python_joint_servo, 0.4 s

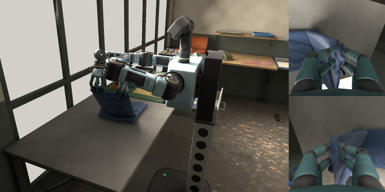R joints 91 -6 -75 36 -89 88 -47, 587 67 969, 0 29 -96, -2 -96 -29, 2, tips 19 -12 129, 19 7 127, -19 9 128, -19 -9 129. L joints 107 19 -97 104 104 -102 -6, 392 67 967, -1 29 -96, -2 96 29, 1, tips 18 11 128, 19 -7 127, -19 -7 128, -19 11 129. Torso joints 636. Base. Camera -150 1203 1512, 31 -86 -40, -94 -35 3
right.servo_j([1.589, -0.104, -1.308, 0.632, -1.548, 1.533, -0.817])
right.gripper.move(0.002)
right.move_thumb(0.019, -0.012, 0.129)
right.move_index(0.019, 0.007, 0.127)
right.move_middle(-0.019, 0.009, 0.128)
right.move_ring(-0.019, -0.009, 0.129)
left.servo_j([1.870, 0.326, -1.696, 1.811, 1.811, -1.777, -0.098])
left.gripper.move(0.001)
left.move_thumb(0.018, 0.011, 0.128)
left.move_index(0.019, -0.007, 0.127)
left.move_middle(-0.019, -0.007, 0.128)
left.move_ring(-0.019, 0.011, 0.129)
torso.move(0.636)
base.move(0.000, 0.000, 0.000)

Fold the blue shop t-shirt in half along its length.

right.servo_j([1.587, -0.095, -1.306, 0.643, -1.547, 1.533, -0.816])
right.gripper.move(0.000)
right.move_thumb(0.019, 0.011, 0.116)
right.move_index(0.019, -0.023, 0.106)
right.move_middle(-0.019, -0.023, 0.105)
right.move_ring(-0.019, 0.025, 0.104)
left.servo_j([1.870, 0.316, -1.696, 1.804, 1.812, -1.779, -0.096])
left.gripper.move(0.000)
left.move_thumb(0.018, -0.012, 0.116)
left.move_index(0.019, 0.024, 0.105)
left.move_middle(-0.019, 0.024, 0.105)
left.move_ring(-0.019, -0.025, 0.103)
base.move(0.000, 0.022, 0.000)
